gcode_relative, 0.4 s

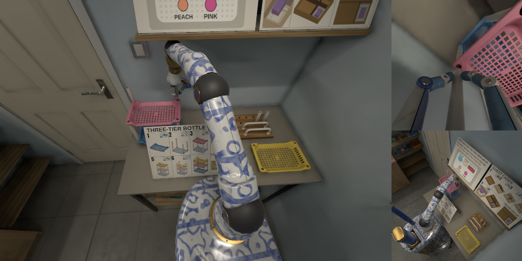R 680 144 266, 16 4 -99, -14 99 2, 15, tips 0 -14 147, 15 8 147, -13 8 146. Base. Camera 14 140 787, 59 -9 -80, -15 -99 0

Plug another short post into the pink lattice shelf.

G91 G1 X-3.8 Y-1.8 Z-1.4 A0.0 B0.0 C0.0 S0.5
